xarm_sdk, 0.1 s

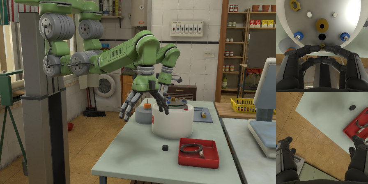R 506 -376 228, 0 1 -100, 76 66 0, 126, tips 19 -85 140, 18 85 140, -18 85 140, -18 -85 140. L 515 61 182, -19 0 -98, 2 -100 -1, 8, tips 19 13 130, 18 -11 130, -18 -7 130, -18 6 130. Base. Camera 646 -1235 503, -19 96 -21, 98 19 1
right.set_servo_cartesian([506.1, -376.1, 228.4, 179.9, -0.4, 131.0])
right.set_gripper_position(850)
right.move_thumb(18.6, -85.2, 139.8)
right.move_index(18.4, 84.8, 139.8)
right.move_middle(-18.4, 85.1, 139.8)
right.move_ring(-18.4, -85.2, 139.7)
left.set_servo_cartesian([514.7, 61.2, 182.2, -179.6, 11.2, 1.3])
left.set_gripper_position(52)
left.move_thumb(18.7, 12.5, 130.2)
left.move_index(18.4, -11.2, 129.8)
left.move_middle(-18.4, -7.0, 130.1)
left.move_ring(-18.4, 5.9, 130.4)
base.move(0.0, 0.0, 0.0)

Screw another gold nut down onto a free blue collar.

right.set_servo_cartesian([506.0, -376.1, 228.5, 179.9, -0.4, 131.0])
right.move_thumb(18.6, -84.7, 139.8)
right.move_index(18.4, 85.0, 139.9)
right.move_middle(-18.4, 84.9, 139.8)
right.move_ring(-18.4, -84.8, 140.2)
left.set_servo_cartesian([515.0, 61.2, 200.5, -179.6, 11.3, 2.8])
left.set_gripper_position(0)
left.move_thumb(18.7, 11.4, 129.8)
left.move_index(18.4, -8.2, 128.8)
left.move_middle(-18.4, -3.9, 129.0)
left.move_ring(-18.4, 3.3, 129.3)
base.move(0.1, -0.1, 0.0)
